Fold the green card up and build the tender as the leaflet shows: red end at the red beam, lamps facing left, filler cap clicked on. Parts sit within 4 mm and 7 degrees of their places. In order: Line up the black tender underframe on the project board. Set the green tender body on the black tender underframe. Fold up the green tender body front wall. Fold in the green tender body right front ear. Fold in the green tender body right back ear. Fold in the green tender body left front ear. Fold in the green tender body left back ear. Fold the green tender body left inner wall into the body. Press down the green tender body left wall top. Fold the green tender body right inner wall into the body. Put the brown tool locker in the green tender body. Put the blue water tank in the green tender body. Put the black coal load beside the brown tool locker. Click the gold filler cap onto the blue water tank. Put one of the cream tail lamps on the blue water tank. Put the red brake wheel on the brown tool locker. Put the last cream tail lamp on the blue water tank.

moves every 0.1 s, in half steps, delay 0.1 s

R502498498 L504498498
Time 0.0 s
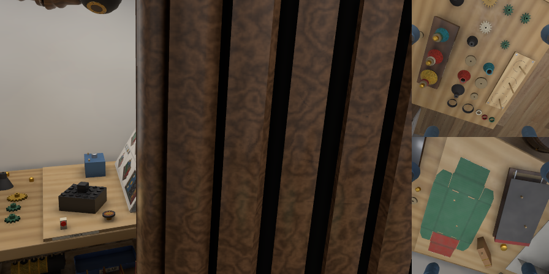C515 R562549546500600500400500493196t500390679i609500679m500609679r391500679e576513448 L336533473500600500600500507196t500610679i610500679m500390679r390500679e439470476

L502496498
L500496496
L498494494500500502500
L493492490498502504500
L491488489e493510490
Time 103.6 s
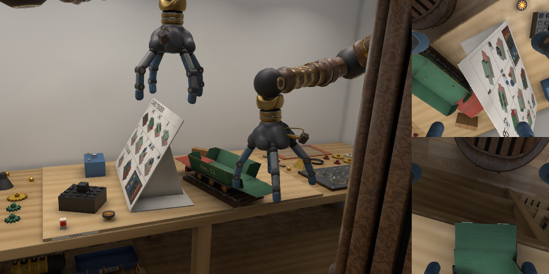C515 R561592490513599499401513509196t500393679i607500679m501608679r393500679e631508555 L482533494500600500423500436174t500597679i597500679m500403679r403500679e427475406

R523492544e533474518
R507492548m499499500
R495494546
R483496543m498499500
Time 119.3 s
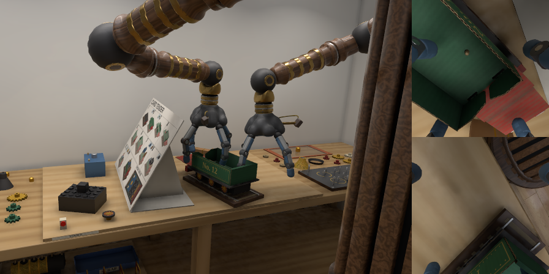C515 R558596527509599489420501440195t500393679i607500679m499607679r393500679e643486564 L509593545500600500422500437150t500585679i585500679m500415679r415500679e451503460

L502458496e493476509
Rm512500499 L503438488e488472503
L504428476498500502500e486468499
L505420460e481464491
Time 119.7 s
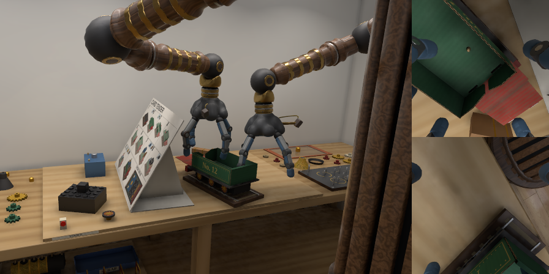C515 R558596527510599489420501440195t500393679i607500679m500607679r393500679e643486564 L509581542499600500422499437150t500585679i585500679m500415679r415500679e447496459

L508418445498500502500e477466482
L510418437496500502500e477464482
L509418433494500502500
L509418433494500504500
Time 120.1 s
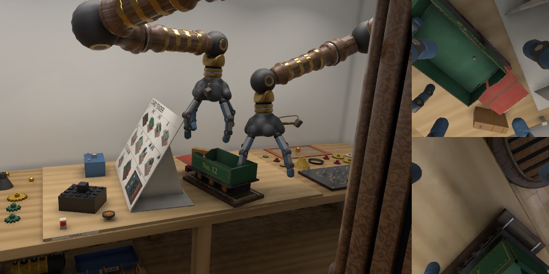C515 R558596527510599489420501440195t500393679i607500679m500607679r393500679e643486564 L510563529497600498422497437150t500585679i585500679m500415679r415500679e441488454

L509420435
Rm512500500 L509422433496500502500
L509426429494500502500e483460483
L509444425494500504500e481438485
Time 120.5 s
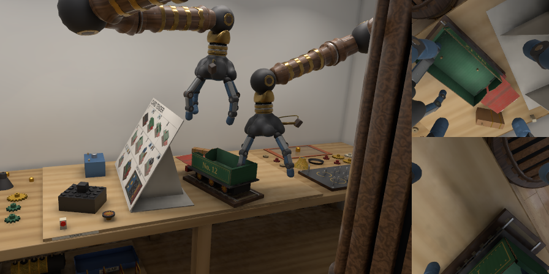C515 R558596527510599489420501440195t500393679i607500679m500607679r393500679e643486564 L511548517495600497422495437150t500585679i585500679m500415679r415500679e437480449

L511468423e480436479
L511510429494500502500e489474481
L510552441494500502500e497520482
L509578455496500502500e505544488
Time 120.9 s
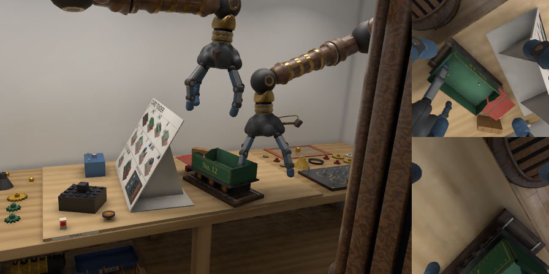C515 R558596527509599489420501440195t500393679i607500679m500607679r393500679e643486564 L512545501492600495423491437150t500585679i585500679m500415679r415500679e434474444

L507588463496500502500e505548488
L506594468496500502500e509550491
L506594470496500504500e510550493
L508586475e510544495
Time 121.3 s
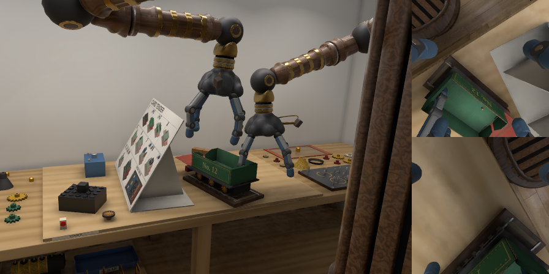C515 R558596527509599489420501440195t500393679i607500679m500607679r393500679e643486564 L513566494491599492423487438150t500585679i585500679m500415679r415500679e435485441

L507572481
L503554490500500502500
L502540494
R506500494m511500499 L502528496e505524492
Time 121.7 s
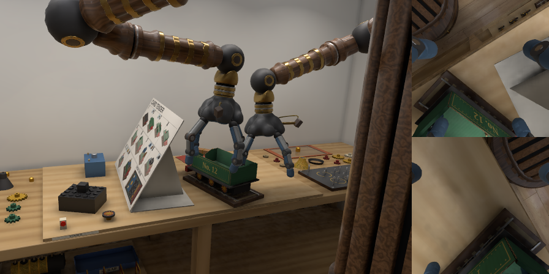C515 R558596527509599489420501440195t500393679i607500679m500607679r393500679e643486564 L514581490489599491423486438150t500585679i585500679m500415679r415500679e437492440

R506502494 L502522496e507532485
R505504492 L500526494
L498528494m500498502
R506502494 L496526494
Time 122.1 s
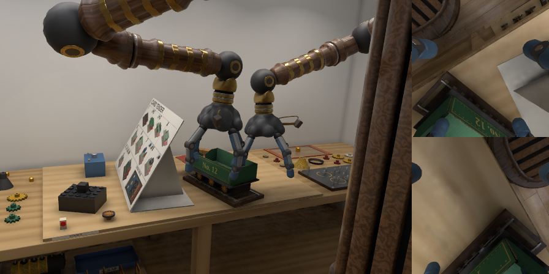C515 R558596527509599489420501440195t500393679i607500679m500607679r393500679e643487564 L514584490493600495423491437148t500585679i585500679m499417676r415500679e436496434

Lm501497503
Lm501497504
Lm500496504
R504500494 Lm500496504
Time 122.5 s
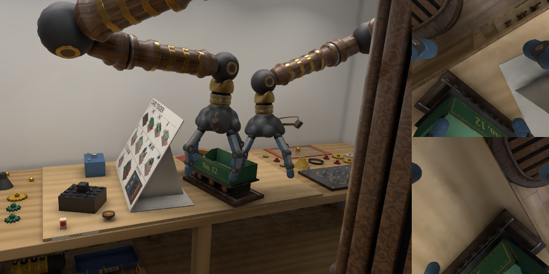C515 R558596527509599489420500440195t500393679i607500679m500607679r393500679e643487564 L514584490495600496422494437148t500585679i585500679m500417677r415500679e436496431

R500500500
R494500506e484492501 L500518496m500495503
R491498511 L502510496
R491498513 L504498498m500494503
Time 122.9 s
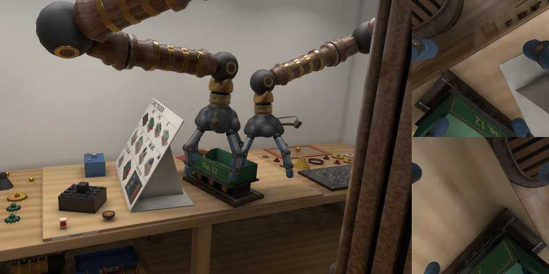C515 R557596528509599488421500439195t500393679i607500679m505607679r393500679e642486564 L513584490495600496422494437148t500585679i585500679m500417679r415500679e436496431

R495498508m506500500 L504490500
Rm500501500 L506484502m500495501
Rm498501500 L506486502m500496499
Rm496500500 Lm500501498
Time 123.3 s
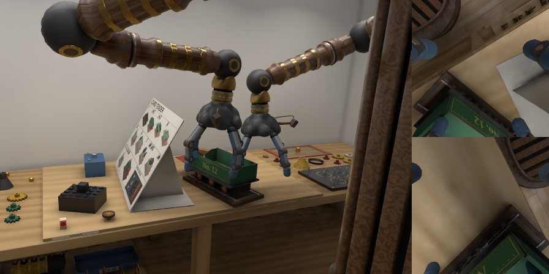C515 R555596530510599488422501438195t500393679i607500679m509607679r393500679e641486564 L514581491490599492423487438154t500585679i585500679m500412681r415500679e437495437

Rm493500500 L502496498m500503498
Rm492500500
R500498500 Lm500502499
R494494506
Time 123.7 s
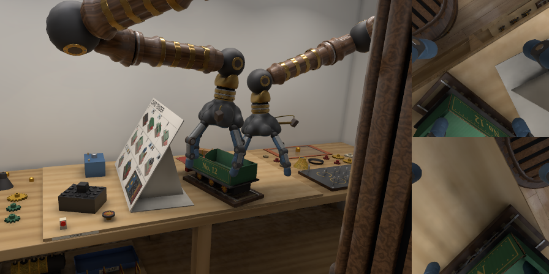C515 R555596530510599488422501437195t500393679i607500679m502607679r393500679e641486564 L514581490489599491423486438150t500585679i585500679m500415679r415500679e437494438

R491486513
R495470510
R498454504 L504496500
R496444506e501466508 L504482500
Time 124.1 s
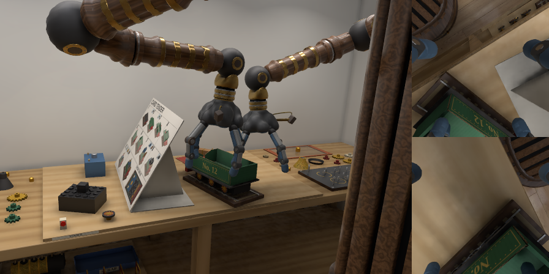C515 R554592532510599488422500437195t500393679i607500679m500607679r393500679e641483565 L514581490489599491423486438150t500585679i585500679m500416679r415500679e437494438

R489444515 L508470503t500498500i497500500m500502500r502500500
R472462536502500502500 L523478518502500496500t500497500i495500500m500505500r505500500
R454486557504500504500 L541494537506500494500t500486500i479500500m500521500r521500500
R441498574504500504500e456500495 L554506550506500494500t500497500i498500500m500502500r503500500
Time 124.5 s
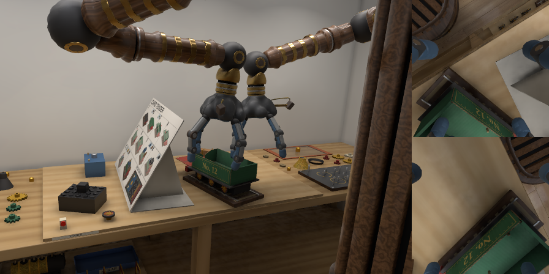C515 R549582538509599490422500437195t500393679i607500679m500607679r393500679e638478566 L517577494491599492423488438144t500582679i581500679m500419679r418500679e439495443

R436500581504500504500e449500494 L560512558507500491500t500491499i486500499m500514499r514500499
R436502583506500506500e447504492 L562514556507500491500t500505500i508500500m500492500r492500500
R435504579506500506500e449504490 L556512550507500491500
R435508579506500506500e445508486 L545508541508500493500
